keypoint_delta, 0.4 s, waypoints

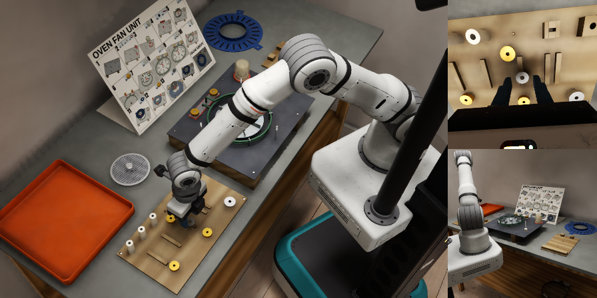R -92 1126 644, 0 100 0, 55 0 84, 39. Base. Camera 1170, 0 79 61, 100 0 0

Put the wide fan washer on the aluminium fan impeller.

R501515500499501500500501500 B501500500
